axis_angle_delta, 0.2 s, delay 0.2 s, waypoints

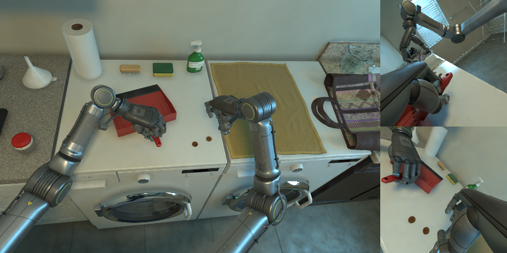R 650 -493 1021, 0 0 -100, 91 42 0, 28, tips 19 24 128, 19 88 130, 7 52 88, -12 48 79, -25 46 72. L 646 -264 941, -11 -28 -95, 21 93 -30, 0, tips 20 -52 145, 23 -50 74, 5 -62 141, -15 -73 145, -33 -76 131. Camera 146 -244 1773, 54 -17 -82, -12 -99 12

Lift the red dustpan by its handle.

right position: 0.0 0.0 0.0; rotation: 0.59 -0.60 -0.54 0.3; gripper: 2.8; thumb: 0.0 0.0 0.0; index: 0.0 0.1 0.0; middle: 0.0 0.0 0.0; ring: 0.0 0.0 0.0; little: 0.1 0.0 0.1
left position: 0.0 0.7 1.8; rotation: 0.12 -0.94 0.31 0.5; thumb: -0.4 -0.4 -0.2; index: 0.0 0.0 0.1; middle: 0.1 0.7 -0.5; ring: 0.0 0.0 0.0; little: 0.0 0.0 0.0
